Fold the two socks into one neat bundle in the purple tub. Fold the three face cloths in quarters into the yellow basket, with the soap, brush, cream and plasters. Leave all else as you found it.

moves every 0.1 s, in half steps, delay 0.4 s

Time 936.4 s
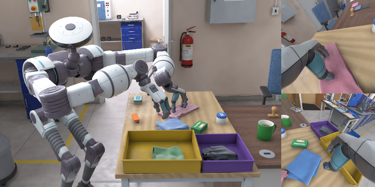C521 R524647572516597518554507416046t521525653i530591654m506591654e409603514 L556676646504600497428501431074t521490653i530396655m506395655e532611742

L496508495t500496500i500505500m500505500
L496508495t500496500i500505500m500505500
L496508495t500496500i500505500m500505500
L496508495t500496500i500505500m500505500
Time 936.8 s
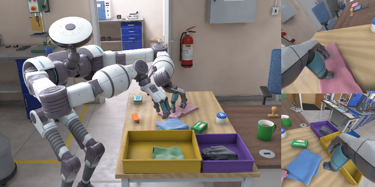C521 R524647572516597518554507416046t521525653i530591654m506591654e409603514 L555676645504600497428501431065t521485653i530401655m506399654e533611741

L496508495t500496500i500505500m500505500
L496508495t500496500i500505500m500505500
L496508495t500496500i500505500m500504500
L496508495t500496500i500506500m500504500
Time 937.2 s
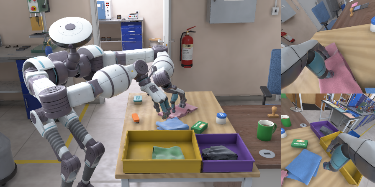C521 R524647572516597518554507416046t521525653i530591654m506591654e409603514 L554676644504600497428501431056t521481653i530406655m506404654e533611740

L496508495500500500500t500496500i500506500m500504500
L496508495t500496500i500506499m500504500
L496510495t500496500i500506499m499504500
L496508495i500506500m499504501
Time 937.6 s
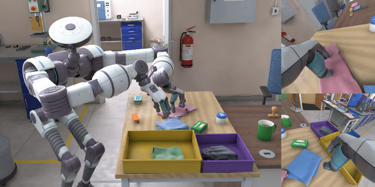C521 R524647572516597518554507416046t521525653i530591654m506591654e409603514 L553676643504600497428501431045t521476653i530412655m506409654e533611739

L496508495t500496500i500504500
L496510495i500504500m500504500
L496510495t500497500i500506500m500505500
L496508495t500497500
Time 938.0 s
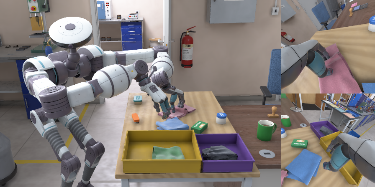C521 R524647572516597518554507416046t521525653i530591654m506591654e409603514 L552676642504600496428501431035t521471653i530417655m506414654e534611738

L496508495t500497501i500506500m500504501
L496510495t500497500i500507499m500504500
L496510495t500496500i500507499m500505500
L496510495t501496500i500507499m500505500
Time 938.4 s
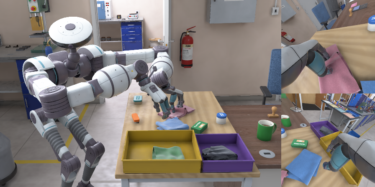C521 R524647572516597518554507416046t521525653i530591654m506591654e409603514 L551676642504600497428501431028t521468653i530421655m506418654e534611737

L496508495m500504500
L494510495t500496500i500506499m500505500
L494510495t500495500i500506500m500505500
L494510495t500495500i500501500m500501500
